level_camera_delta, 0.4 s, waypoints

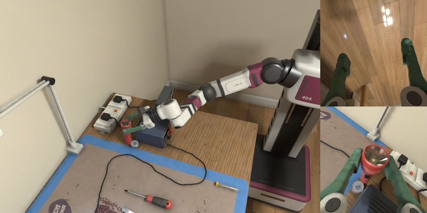R -207 804 668, -93 37 -6, -10 -10 99, 41. L 646 990 235, 0 100 0, 93 0 -36, 100. Camera 1703, -6 72 69, 100 8 0

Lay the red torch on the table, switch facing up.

R517498490499500499491 L500500500500500500500
